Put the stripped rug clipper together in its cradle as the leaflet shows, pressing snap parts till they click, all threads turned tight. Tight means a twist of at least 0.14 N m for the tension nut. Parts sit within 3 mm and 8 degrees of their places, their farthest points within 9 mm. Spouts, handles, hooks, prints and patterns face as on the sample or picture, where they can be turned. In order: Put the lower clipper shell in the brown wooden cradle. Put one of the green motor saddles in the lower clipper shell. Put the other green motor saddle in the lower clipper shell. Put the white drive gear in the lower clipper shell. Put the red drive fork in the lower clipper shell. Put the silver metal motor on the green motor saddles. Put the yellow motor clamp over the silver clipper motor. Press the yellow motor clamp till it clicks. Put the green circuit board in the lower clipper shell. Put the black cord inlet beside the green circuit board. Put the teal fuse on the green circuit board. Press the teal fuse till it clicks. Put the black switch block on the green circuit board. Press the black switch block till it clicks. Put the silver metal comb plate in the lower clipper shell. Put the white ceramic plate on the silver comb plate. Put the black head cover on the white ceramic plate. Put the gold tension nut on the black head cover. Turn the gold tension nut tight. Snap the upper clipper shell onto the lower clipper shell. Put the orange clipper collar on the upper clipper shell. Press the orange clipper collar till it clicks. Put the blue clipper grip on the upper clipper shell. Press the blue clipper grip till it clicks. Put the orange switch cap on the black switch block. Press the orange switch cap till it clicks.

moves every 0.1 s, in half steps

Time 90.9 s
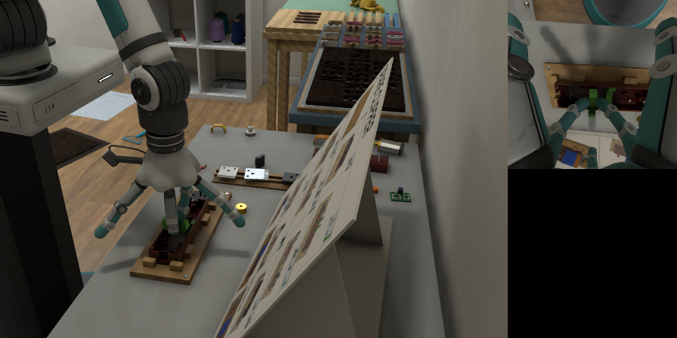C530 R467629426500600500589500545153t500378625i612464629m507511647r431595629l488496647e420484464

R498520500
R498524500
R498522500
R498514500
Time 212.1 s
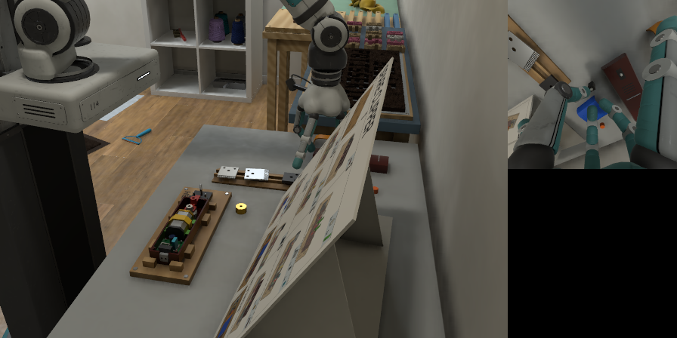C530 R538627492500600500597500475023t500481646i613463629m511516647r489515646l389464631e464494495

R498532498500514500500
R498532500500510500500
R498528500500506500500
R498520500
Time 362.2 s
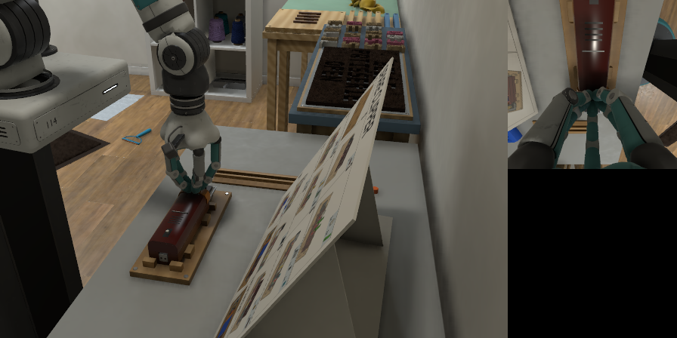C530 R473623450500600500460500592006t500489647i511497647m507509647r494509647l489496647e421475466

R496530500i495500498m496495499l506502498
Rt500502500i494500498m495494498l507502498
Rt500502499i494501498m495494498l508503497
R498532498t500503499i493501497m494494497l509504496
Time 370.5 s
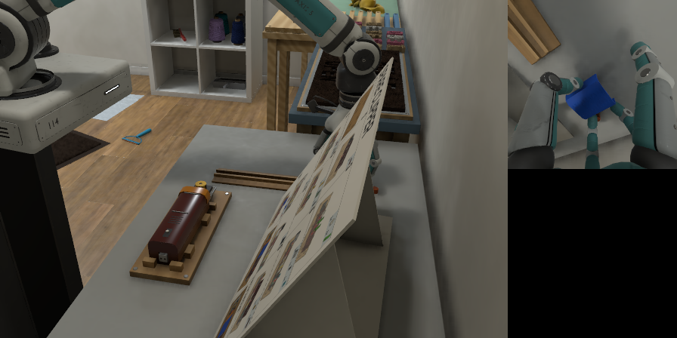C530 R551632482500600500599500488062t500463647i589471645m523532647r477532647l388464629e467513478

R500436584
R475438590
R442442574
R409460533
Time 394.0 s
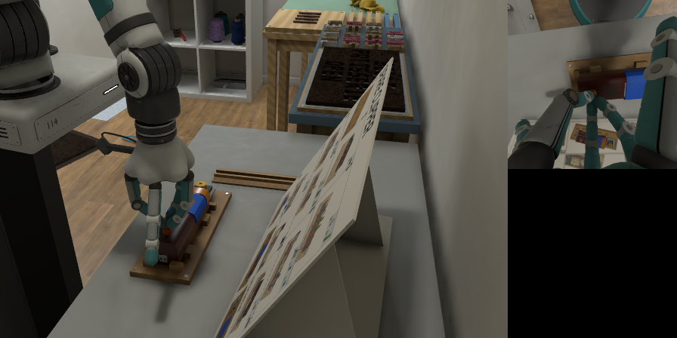C530 R466620417500600500596500529003t500491646i613464629m507508647r494507648l387463629e417476455

R498504500t500505500m495494501
R498508500t500503499m494493500r506494498
R498514502t500505497i498500501m495495495r507492495l501500501
R498518502t500504498i497501503m495497495r506495497l503501503
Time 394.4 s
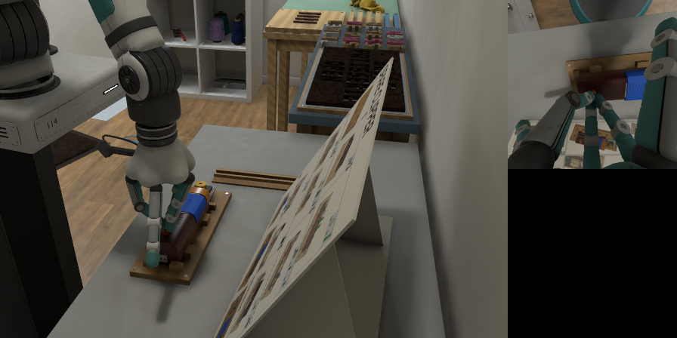C530 R466621417501600499596500529000t500492647i611464630m507504649r495503650l388463630e418476454

R496522502t500508496i495501504m494496494r507494496l504501503
R496526502502500502500i495502504m493495495r508494496l503501502
R496528502t500509495i497501502m492494495r508492495
R496530502i498501502r509491494l503501502
Rt500510494m492493494l503501503
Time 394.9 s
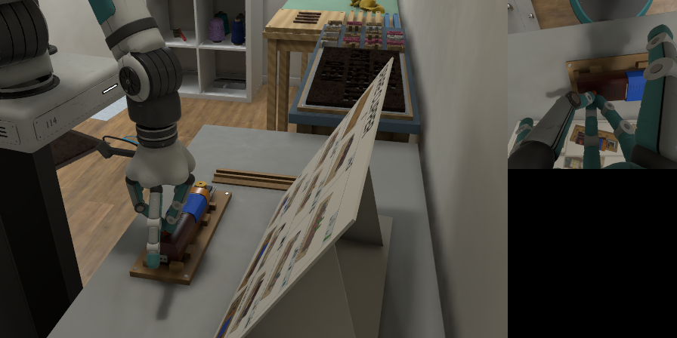C530 R466621417500600499596500529000t500493647i607465634m507505648r495503650l392465633e419477454

Rt500511494i498501502m491493494r510490493
Rt500512493m491492493r511489492l502501502
R496526502i499500500
R496514502t500506495i502499498m494497495r507494495l499500499
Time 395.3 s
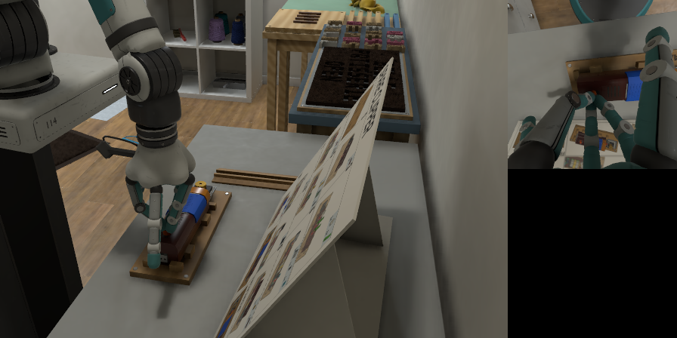C530 R466621417500600499596500529000t500493647i605466636m507504647r495503650l395466636e419477454

R496498502t500494499i506498495m501506499r499505498l495498496
R496484502t500487500i508497494m506513500r493513498l492497493
R496474502t500486501r495511496
R498478500r493512499l497499497
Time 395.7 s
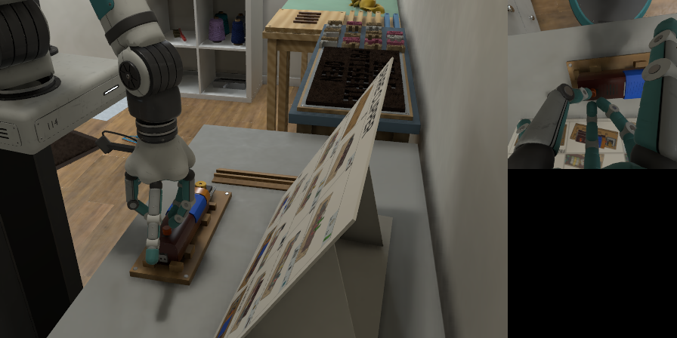C530 R466619417500600500596500529017t500482646i612463630m510513646r491511647l389464631e416476456

Rr496507499
hold
R498500500i502500498r499501500
R496496502t500498500m501502499r499501500
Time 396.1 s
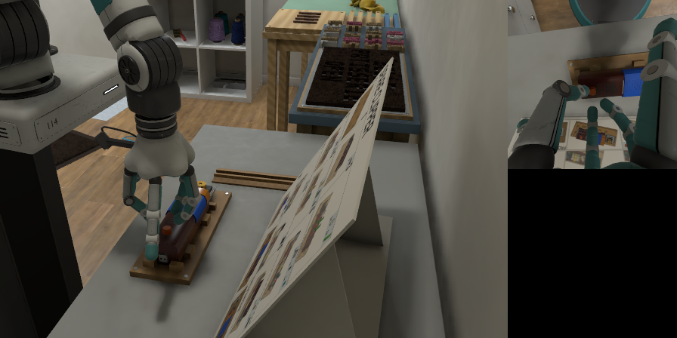C530 R466618417500600500596500529027t500479646i611464631m513517647r487518646l389464631e416475456

R486480503t500495500m503504499r497504500
R471462506t500492500m505507500r495507500
R461444509t500490500i503499497m506509500r494509500
R455436509t500489500m507509500r493509500
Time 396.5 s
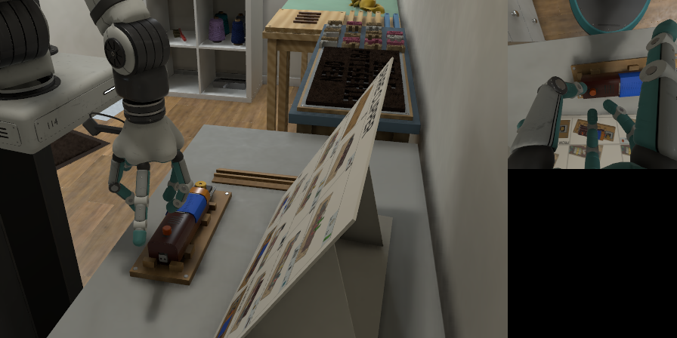C530 R461610418500600500596500529042t500471646i611464631m517523646r483523646l389464631e408472462

R461444507t500489500m507510500r493509500
R471460506t500491500m506508500r494508500
R486480503i502499498
hold
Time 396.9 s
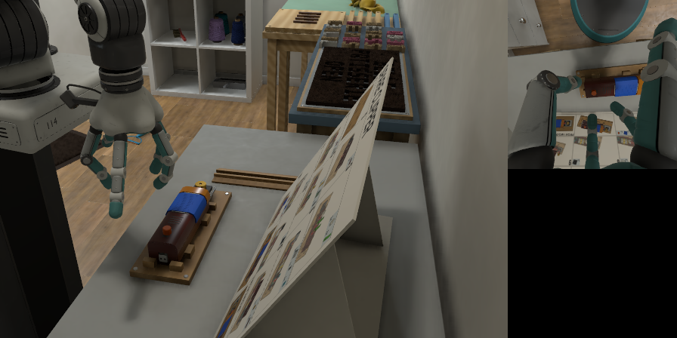C530 R455601420500600500596500529065t500459646i612464630m524533646r476533646l389464631e398470469

hold
Ri500500499
hold
hold
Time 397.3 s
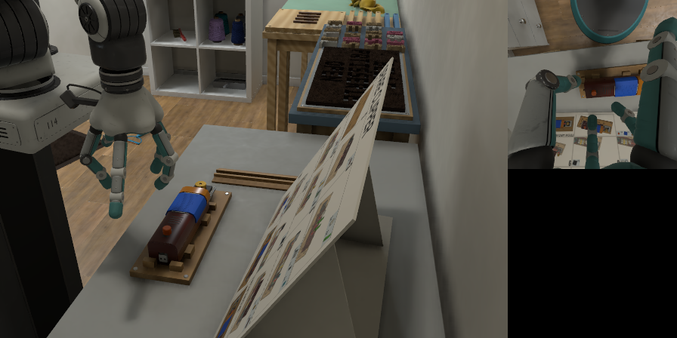C530 R455601420500600500596500529067t500458646i611464631m524534646r475534646l389464631e399470469

hold
Ri502499498
Ri502499498
hold
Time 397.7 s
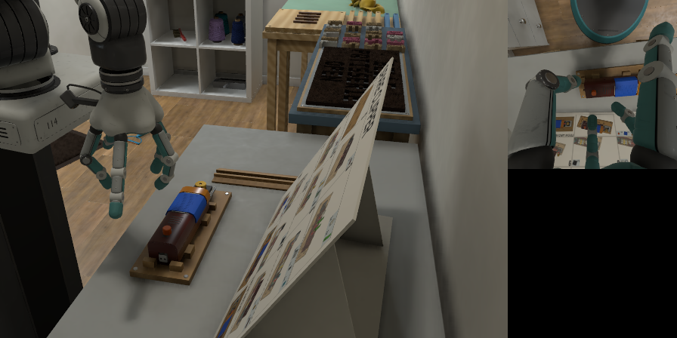C530 R455601420500600500596500529067t500458646i609465633m524534646r475534646l389464631e399470469

Ri504499496
hold
hold
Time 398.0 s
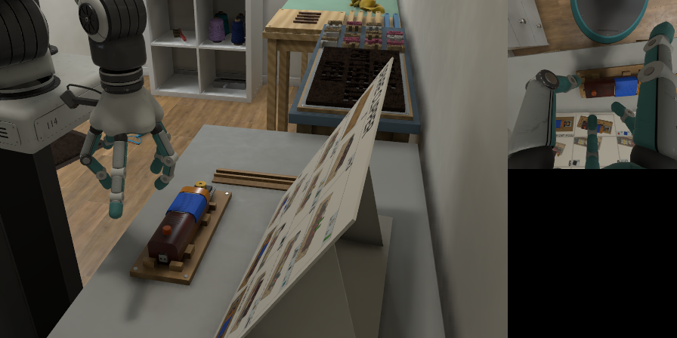C530 R455601420500600500596500529067t500458646i609465633m524534646r475534646l389464631e399470469

R498498500i502499498
hold
hold
Ri504499496
done
